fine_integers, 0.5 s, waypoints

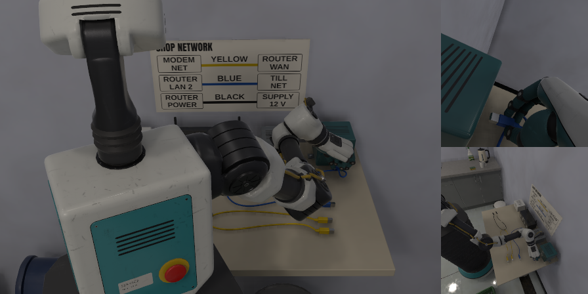R 365 -687 45, 15 -15 -98, -52 -85 5, 7, tips 14 37 124, 24 59 126, 7 59 125, -10 43 56, -22 42 51. Base. Camera -609 99 994, 74 -32 -59, -41 -91 -2
36509,-68695,4458,29143,-8164,2837,720,1371,3659,12429,2443,5879,12556,665,5879,12521,-984,4268,5568,-2204,4168,5073,0,0,0

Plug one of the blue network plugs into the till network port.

37984,-69289,4351,29001,-8866,2620,0,1658,5572,11725,2244,4951,12228,551,5054,12187,-1009,4261,5576,-2099,3988,5231,-5,-2,-4
